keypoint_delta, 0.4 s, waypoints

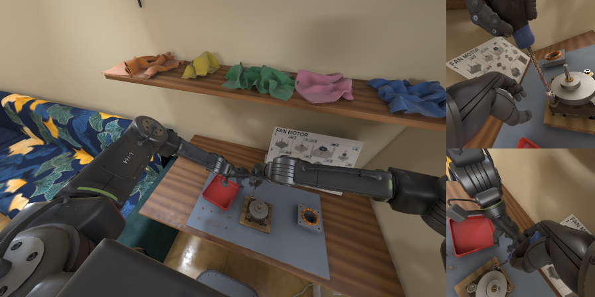R 128 508 321, -11 99 -7, -6 6 100, 19, tips 12 23 104, 20 52 106, 5 57 105, -8 36 46, -18 35 43. L 111 627 371, 28 94 -17, -93 22 -30, 26, tips 12 -20 104, 20 -59 106, 5 -58 105, -8 -34 55, -18 -33 50. Base. Camera 753, 0 71 70, 100 0 0

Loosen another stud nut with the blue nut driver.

R491502504540501509506500460t500509498i500499500m500493498r500499500l500500500 L500500500496502499505500502t500500500i500500499m500500500r500500500l500500499 B500500500
